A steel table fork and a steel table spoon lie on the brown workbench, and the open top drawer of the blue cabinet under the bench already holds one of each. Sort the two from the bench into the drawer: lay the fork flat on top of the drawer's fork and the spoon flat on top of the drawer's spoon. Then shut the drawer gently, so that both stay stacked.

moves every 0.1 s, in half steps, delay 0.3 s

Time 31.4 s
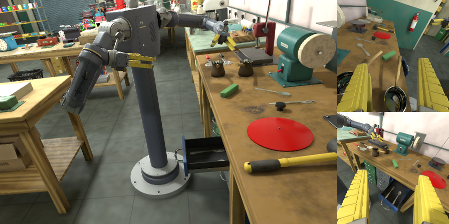C527 R468564503582530548552495414110e369607509 L577586615488530405405468502110e564564755

hold
Re487490499
Re470474497
Re460464496
Re459460498
Re459460498
Re462458497
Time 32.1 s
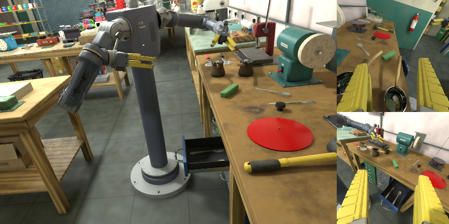C527 R468564503582531548552495415110e363602509 L577586615488530405405468502110e564564755

Re464458497
Re464456497
Re467456497
Re470456497
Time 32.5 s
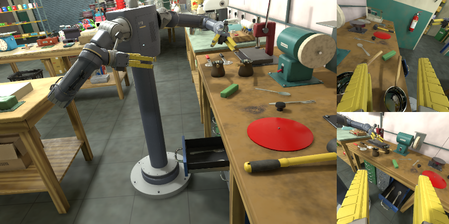C527 R468564503582531548552495415110e355593508 L577586615488530405405468502110e564564755

Re473456497
Re474456498
Re477456498
R506502500501500499460
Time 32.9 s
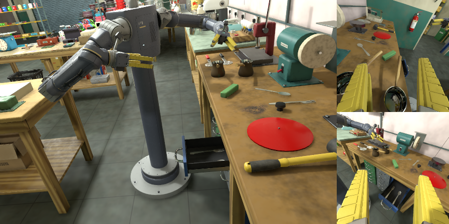C527 R468564503582531548552495415110e348583507 L577586615488530405405468502110e564564755

R522508496503498494460
R545518492505498488460
R570526491511498483500
R587532488515502478460
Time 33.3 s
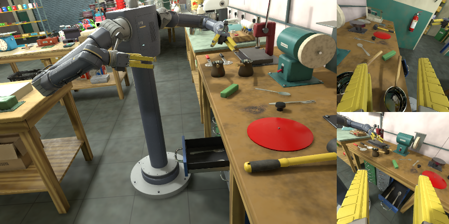C527 R469564503582529548552495415110e346577507 L577586615488530405405468502110e564564755

R597538486515506478460
R599538487515508478460
R604540487516512477460
R608542488516516477468
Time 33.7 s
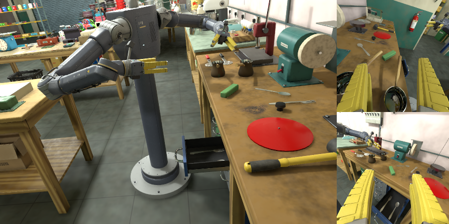C527 R488572500586512550551496414075e358583500 L577586615488530405405468502110e564564755

R610542490516520479500e593596523
R608540488516522482500
R608540488516524488500
R611542491517526491500
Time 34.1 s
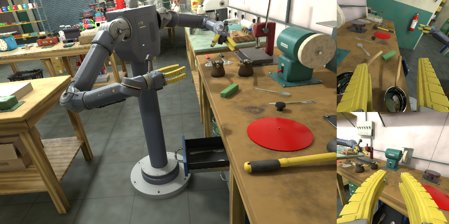C527 R511580497591492542542498409030e379605502 L577586615488530405405468502110e564564755

R611540491517528494500
R610540492515530498500
R612538494514530502500
R607536495513530507500
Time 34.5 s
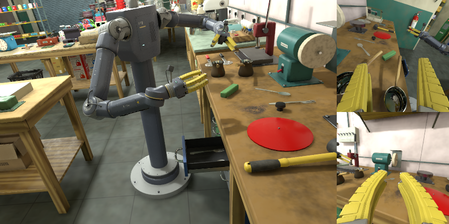C527 R535589495595480523525507403030e399620509 L577586615488530405405468502110e564564755

R595528497510526509500
R578522498510520509500
R569522496509518511500e548416424
R571524497509518514500e562410429
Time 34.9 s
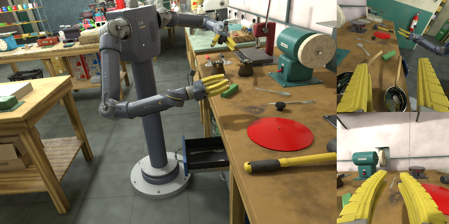C527 R558597494598482502505517402030e415620508 L577586615488530405405468502110e564564755

R575526495508518518500e575414442
R579524497508516521500e586422459
R589526500510518528500e605420471
R601528503511520535500e621420486
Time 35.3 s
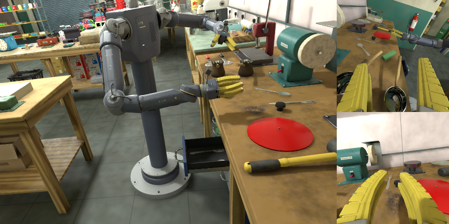C527 R573602493599492488490523403030e429604495 L577586615488530405405468502110e564564755

R605528507512518541500e632416498
R602528510512516543500
R597524513512514546500
R590520514512512549500
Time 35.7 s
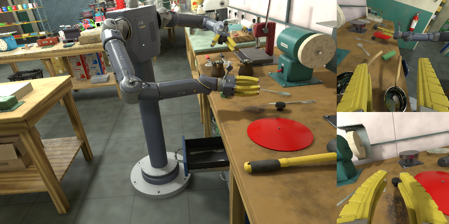C527 R594608493595516475471526408030e454588492 L577586615488530405405468502110e564564755

R576516515512510549500
R560512514512510543500
R542506514510508534500
R526504513508504524500
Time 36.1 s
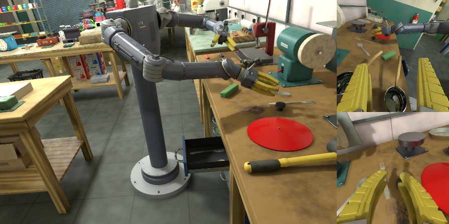C527 R614613496582548469455520413030e482566499 L577586615488530405405468502110e564564755

R512504508503502514500
R504500504503502506500
hold
hold
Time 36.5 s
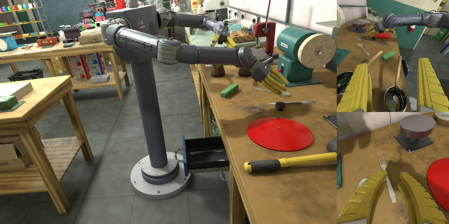C527 R621614498570564469449515415030e495557508 L577586615488530405405468502110e564564755

hold
hold
R515514511500498500500
R531528523500496500500
R543544534500494500500
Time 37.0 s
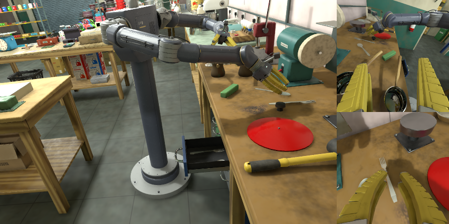C527 R621614498570564469448515416030e495557509 L577586615488530405405468502110e564564755

R544552532499494499500
R531550523
R515540511
R503528503500500500500
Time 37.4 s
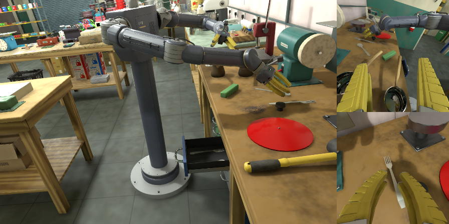C527 R629622504571564472452515414030e503563520 L577586615488530405405468502110e564564755

R501522501
R500510500
hold
hold
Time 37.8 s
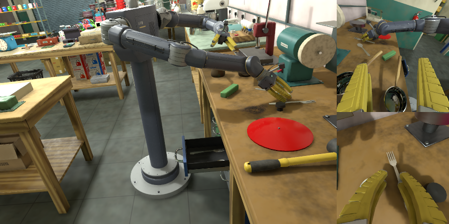C527 R631629505571564472452515414030e506567525 L577586615488530405405468502110e564564755

R485504502
R466504504
R444504505
R428504510
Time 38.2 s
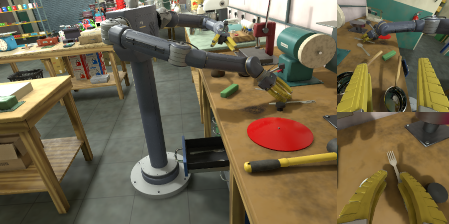C527 R630629506571564472452515414030e505567523 L577586616488530405405468502110e564564755

R416504512
R411504511
R411504511
R410504512
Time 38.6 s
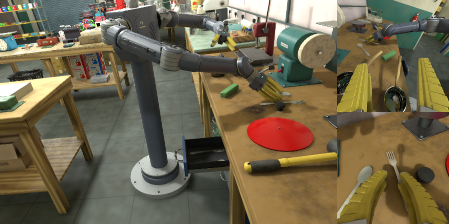C527 R615629508571564471452515414030e492568508 L577586615488530405405468502110e564564755

R410504512
R411504511
R411504514
R411504514e436502463
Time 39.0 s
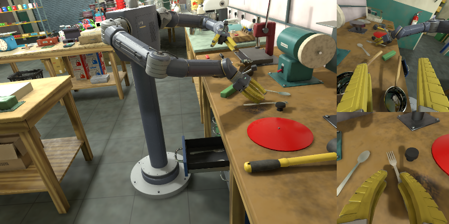C527 R596629510571564471452515414030e476569496 L577586615488530405405468502110e564564755

R410504512e436500466
R411504511
R411506511
R411506514
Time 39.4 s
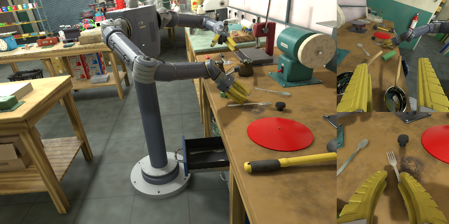C527 R577629513571564471452515413030e462570488 L577586615488530405405468502110e564564755

R416506512
R425508510
R441508508
R459506506
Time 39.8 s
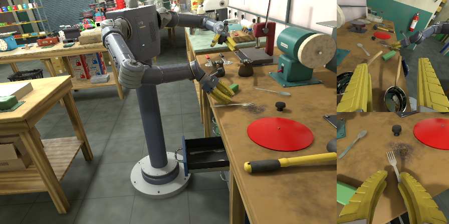C527 R558629516571564471452515413030e448572483 L577586615488530405405468502110e564564755

R479504502
R492502500
R493488499500500503500
R486472498500496508500
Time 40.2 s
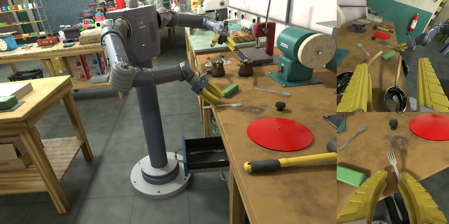C527 R549630517571564471452515413030e442573481 L577586615488530405405468502110e564564755

R477476495501488525500
R469490493502480542500
R467500494504474549500
R466502496505470551500
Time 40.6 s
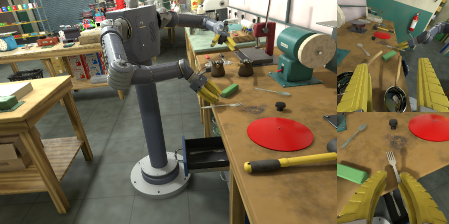C527 R546626517566570474455511412030e441566479 L577586615488530405405468502110e564564755

R464502494508470551500
R466500496508470548500
R469500496507476536500
R473502497507484525500
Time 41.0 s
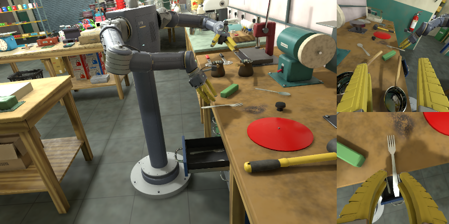C527 R540626516545588486470501405030e443553478 L577586615488530405405468502110e564564755

R486500498503492514500
R496500499502496507500
hold
R500500500500500500500
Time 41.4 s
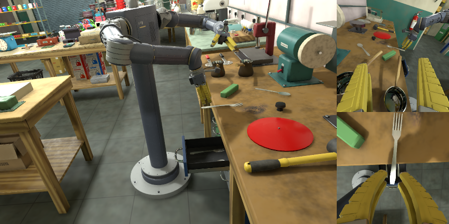C527 R533626515524597496485500401030e446545478 L577586615488530405405468502110e564564755

hold
hold
R500518500
R500534500
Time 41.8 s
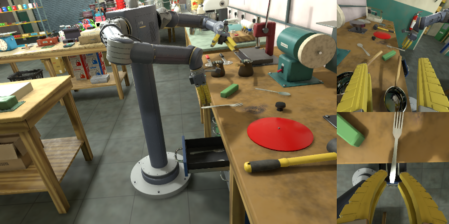C527 R533626515522597497486500401030e447544478 L577586615488530405405468502110e564564755

R500540500
R500536500
R500530500
R500522500
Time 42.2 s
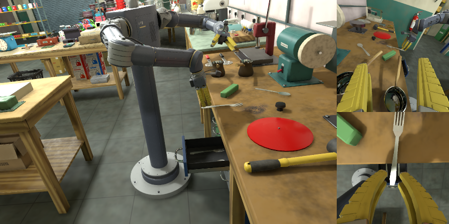C527 R533632515522597497486500401030e448548478 L577586615488530405405468502110e564564755

R499512499500498500500
hold
hold
hold
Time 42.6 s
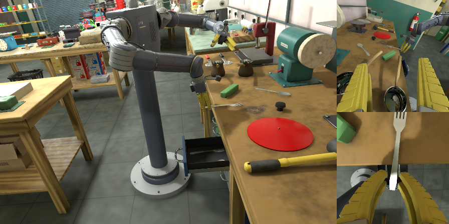C527 R533637515522597497486500401030e448551479 L577586615488530405405468502110e564564755

R500500500500500500477
hold
hold
hold
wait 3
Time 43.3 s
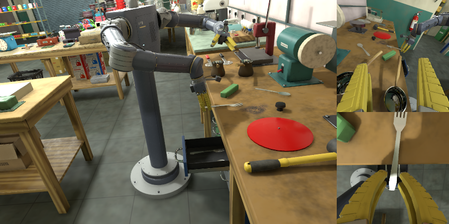C527 R533637515522597497486500401022e448551479 L577586615488530405405468502110e564564755

hold
hold
hold
R492486500
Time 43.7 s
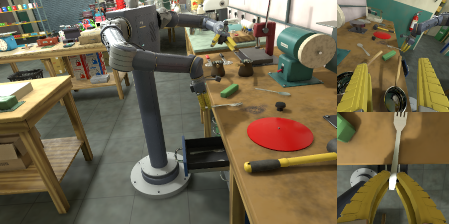C527 R533637515522597497486500401014e448551479 L577586615488530405405468502110e564564755

R477470501
R460454502
R441448503
R414462502
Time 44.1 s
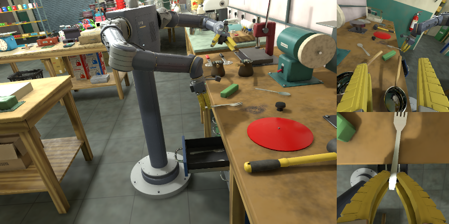C527 R533636515522597497487500401014e447550478 L578586615488530405405468502110e564564755

R394484503
R388504503
R393522505
R411554505500498503500
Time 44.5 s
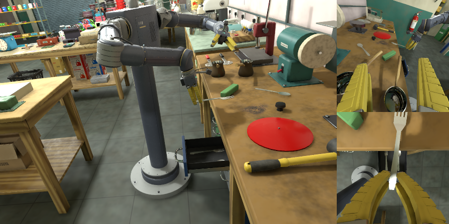C527 R516626515523597497486500401014e429544474 L577586615488530405405468502110e564564755

R435584506500496503500
R466604504499494504500e493550505
R486612503499494504500e519552506
R497616503502494504500
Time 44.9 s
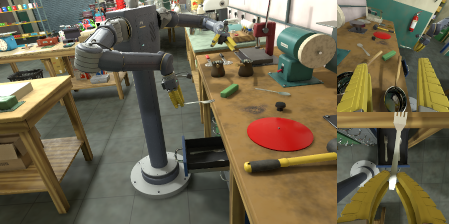C527 R495634516522598497487500401014e413551474 L577586615488530405405468502110e564564755

R502616504502492504500
R513612504500492503500
R527608503499494501500
R547598502499496501500
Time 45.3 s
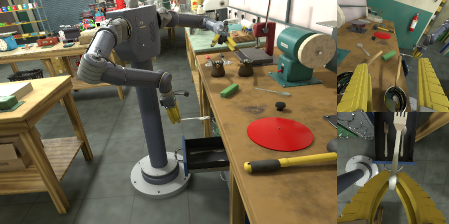C527 R492656517519598499492500400014e417560475 L577586615488530405405468502110e564564755

R564582501500498500500
R569556501
R561534499
R545518498
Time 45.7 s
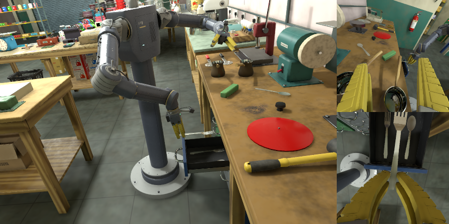C527 R498680518516599499496500400014e428573479 L577586615488530405405468502110e564564755

R530508500
R516502501
hold
hold
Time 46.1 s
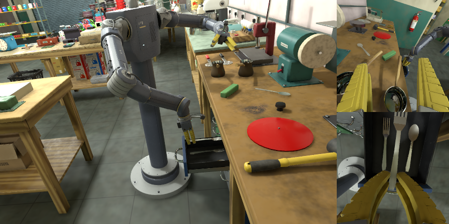C527 R511689518516599500497500400014e441580484 L577586615488530405405468502110e564564755

hold
R500514508
R504532517
R505548527500498500500
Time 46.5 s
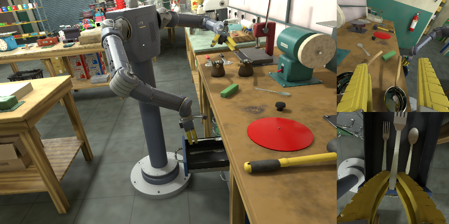C527 R512689518516599500497500400014e442580484 L577586615488530405405468502110e564564755

R506558532499496499500
R507566534
R506566529
R504558520
